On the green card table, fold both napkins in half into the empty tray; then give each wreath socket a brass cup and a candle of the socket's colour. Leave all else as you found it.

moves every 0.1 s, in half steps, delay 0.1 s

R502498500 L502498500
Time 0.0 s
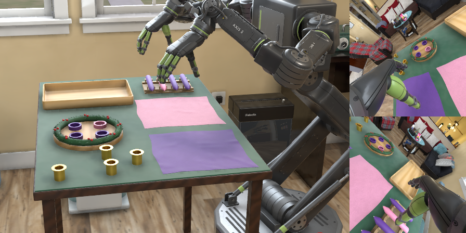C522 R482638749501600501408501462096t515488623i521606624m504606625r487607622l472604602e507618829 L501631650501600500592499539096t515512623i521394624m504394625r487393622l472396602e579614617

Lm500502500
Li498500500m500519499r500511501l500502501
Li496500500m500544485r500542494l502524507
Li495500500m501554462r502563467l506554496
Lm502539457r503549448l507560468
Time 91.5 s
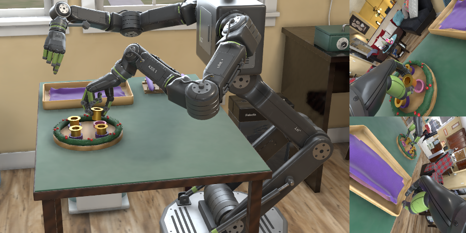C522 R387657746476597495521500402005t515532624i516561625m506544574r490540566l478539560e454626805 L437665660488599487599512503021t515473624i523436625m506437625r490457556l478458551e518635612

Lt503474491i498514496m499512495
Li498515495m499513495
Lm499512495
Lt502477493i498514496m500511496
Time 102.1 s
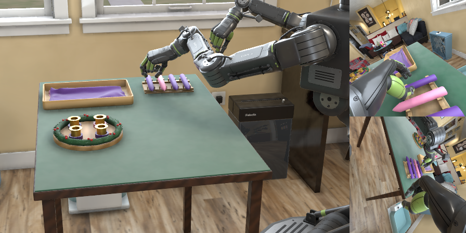C522 R545657814481597515438500422005t515532624i516561625m506544574r490540566l478539560e633626800 L475665761472594521595523521028t515475624i524432625m506432625r490460566l478461560e532636682

hold
hold
hold
L500498497
L498498496
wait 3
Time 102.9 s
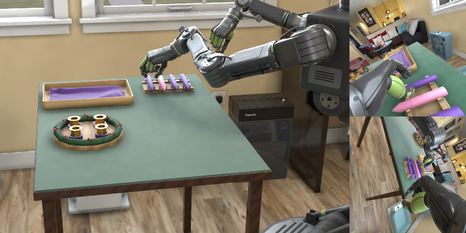C522 R545657814481597515438500422005t515532624i516561625m506544574r490540566l478539560e633626800 L474665761472594521595523521028t515475624i524432625m506432625r490460566l478461560e532636682

L501500493500498500500
L502506489
L501516487500498500500
L499522489
L499524492
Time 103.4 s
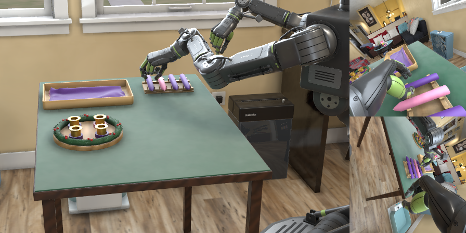C522 R545657814481597515438500422005t515532624i516561625m506544574r490540566l478539560e633626800 L474666760472594521595523522028t515475624i524432625m506432625r490460566l478461560e532637681

L501526496
L503520497
L501510498
L501506498
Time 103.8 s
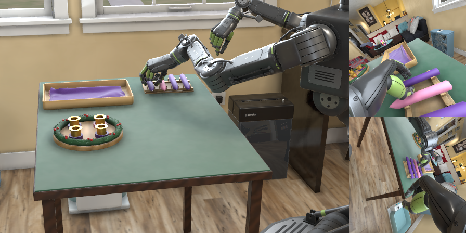C522 R545657814481597515438500422005t515532624i516561625m506544574r490540566l478539560e633626800 L474673759472594521595524522028t515474624i524432625m506432625r490460566l478461560e533640680

hold
hold
Lt499497501i500505500m500505500
hold
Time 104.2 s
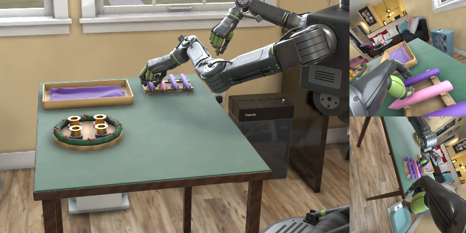C522 R545657814481597515438500422005t515532624i516561625m506544574r490540566l478539560e633626800 L474673759472594521595523522026t516473624i524432625m506432625r490460566l478461560e533640680

Lt499496500i500505500m500505500
hold
Lt501487496i499505498m500506497r500500498l501500499
Lt503477492i498510496m499510495r500500497l501500497
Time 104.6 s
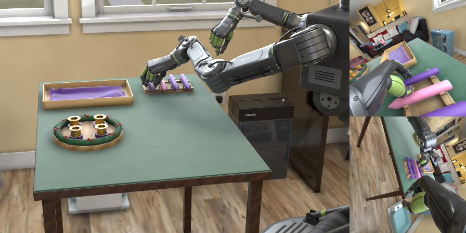C522 R545657814481597515438500422005t515532624i516561625m506544574r490540566l478539560e633626800 L474674759472594521595523522019t515470625i524437626m506436626r490460566l478461560e533640680

Lt503471488i498514495m499514494
Lt503473489r500500497l501500497
Lt503473489r500500497
Li498514495m499514494l500500498
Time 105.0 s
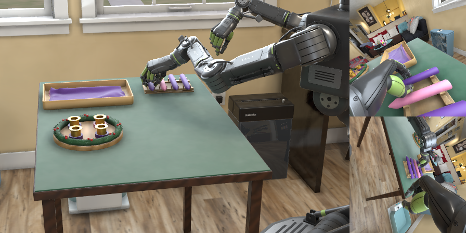C522 R545657814481597515438500422005t515532624i516561625m506544574r490540566l478539560e633626800 L474674759472594521595523522015t515467624i523437625m506437625r491460563l479461557e533640680

Lr499500497l500500498
L500496497
L500490497t503474489r500499497l500499498
L501482496
L501466496
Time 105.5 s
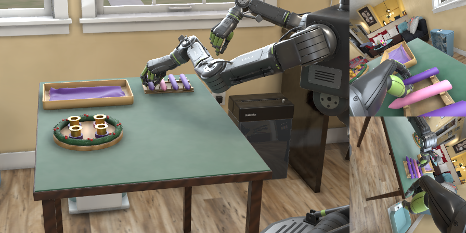C522 R545657814481597515438500422005t515532624i516561625m506544574r490540566l478539560e633626800 L474673759472594521595523522015t514467624i523437625m505437625r490460559l479460554e533640680

L498450496497500500500t503474490m500513494r499499498l500499498e489472501
L493438483493504502500
L487438467488510505500
L474448445479518508500t503475490r500498499
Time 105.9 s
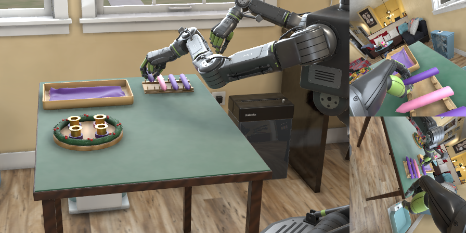C522 R545657814481597515438500422005t515532624i516561625m506544574r490540566l478539560e633626800 L474664757471594519595525520015t515467624i523437625m506437625r490459557l478459551e530635679

L463456424470526513500
L456468411464530516500t503474489
L453476402461534517500t503476491i499513496e468482403
L452478400460536518500e472474396
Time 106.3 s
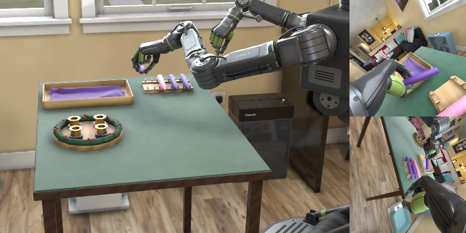C522 R545657814481597515438500422005t515532624i516561625m506544574r490540566l478539560e633626800 L466654742465593505593535497015t515467624i523437625m506437625r490457556l478459551e523632665

L454476398460534518500t503474489i498513495
L454478398460534518500t503475490
L452478400460534518500
L454480398459534517500t503474490
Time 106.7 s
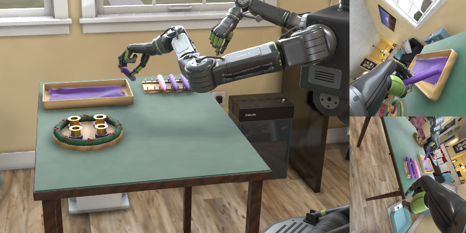C522 R545657814481597515438500422005t515532624i516561625m506544574r490540566l478539560e633626800 L454650719451586488582541461015t515467624i523438625m506437625r490457556l478459551e519627642

L454478398460534518500t504470487i498515494m500515493
L454478398460534518500t504466484i498517493m500517492e515462410
L454478398460536518500t504465483i498518493
L454478398460536518500
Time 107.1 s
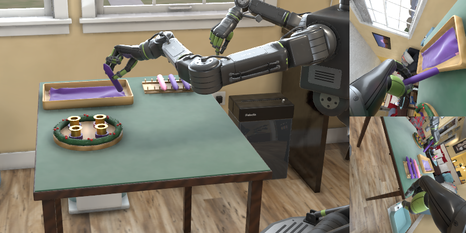C522 R545657814481597515438500422005t515532624i516561625m506544574r490540566l478539560e633626800 L445646700438575478566536434015t515467624i523438625m507437625r490457556l478459551e521620621

L455480397460534518500
L454480398461534517500t505467484i497517494m497517492
L453482402461532517500t504468485i497516494
L454488417467528513500t504469486i497515494m498516492
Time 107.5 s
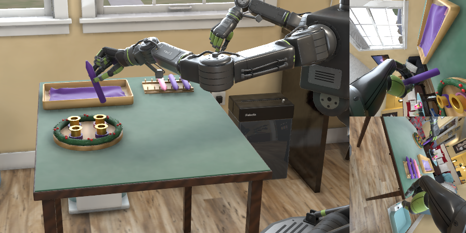C522 R545657813481597515438500422005t515532624i516561625m506544574r490540566l478539560e633626800 L432641674421557477538516409015t515467624i524438625m507437625r490457556l478459551e527613605

L455494433474522512500t504471487m500515493
L459500456485514508500
L466506475493506505500t503474489i499514495m499513494
L477506490496502502500t502480493i499510497m499510496
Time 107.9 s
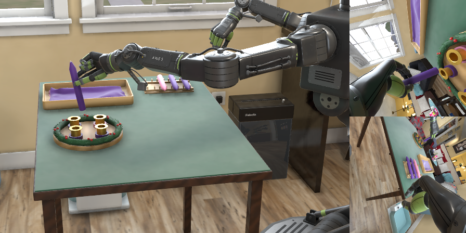C522 R545657813481597515438500422005t515532624i516561625m506544574r490540566l478539560e632626800 L421640659413546481522501402015t515467624i523438625m507437625r490457556l478459551e528610602

L487506497
hold
hold
Lt503477491i498511496m499511495
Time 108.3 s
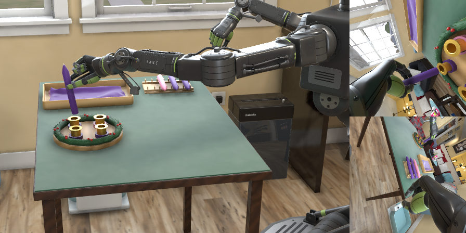C522 R545657814481597515438500422005t515532624i516561625m506544574r490540566l478539560e633626800 L417641658413545481521499402016t515468624i523438625m507437625r490457556l478459551e527610604

L503496500t503475491i498512496m499512495
Lt503474490i498513496
Lt503473489i499514495m499513494
hold
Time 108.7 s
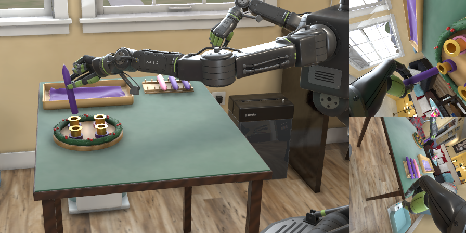C522 R545657814481597515438500422005t515532624i516561625m506544574r490540566l478539560e633626800 L417641658413545481521499402015t515468624i523437625m506437625r490457556l478459551e527610604

Lt503474489
Lt503474490
hold
L506496502
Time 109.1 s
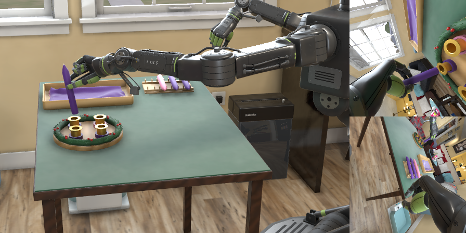C522 R545657814481597515438500422005t515532624i516561625m506544574r490540566l478539560e633626800 L417641658413545481521499402015t515468624i524438625m506437625r490457556l478459551e527610604

L506496505t503476491i498512496m500512495
hold
Lm500511495
Lt502477491
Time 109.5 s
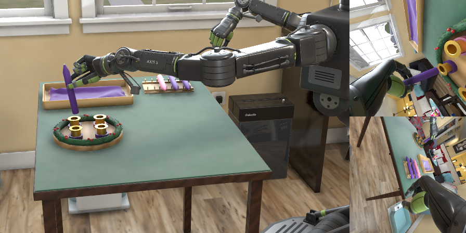C522 R545657813481597515438500422005t515532624i516561625m506544574r490540566l478539560e633626800 L417641658413545481521499402015t515468624i524438625m506437625r490457556l478459551e527610604

Li498511496
L502498501
L497502500
L493506499
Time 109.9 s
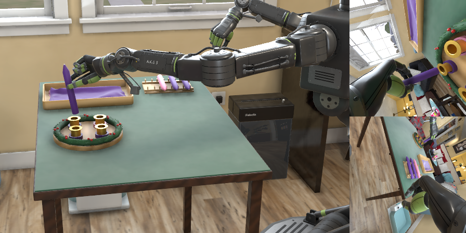C522 R545657813481597515438500422005t515532624i516561625m506544574r490540566l478539560e633626800 L417641658413545481521499402015t515468624i524438625m507437625r490457556l478459551e527610604

L493510499
L496512502
L500514500
L503512500
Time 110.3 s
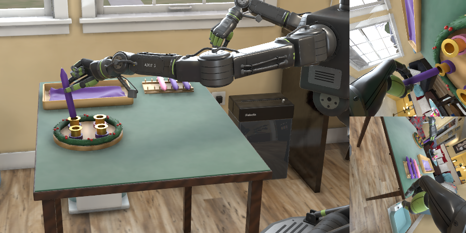C522 R545657813481597515438500422005t515532624i516561625m506544574r490540566l478539560e633626800 L415645658413545481521499402015t515468624i524438625m507437625r490457556l478459551e526611606

L504506501
L504502501t503476491i498512496m499512495
hold
L502498501
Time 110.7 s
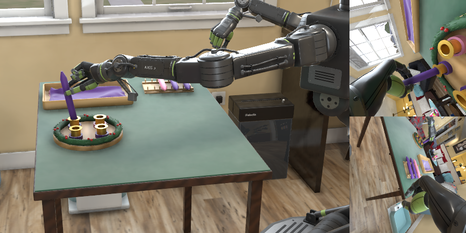C522 R545657813481597515438500422005t515532624i516561625m506544574r490540566l478539560e633626800 L415647658413545481521499402015t515468624i524438625m507437625r490457556l478459551e526612607

L499500502
L497500503
L496500502
L500498500502500504500t503475490
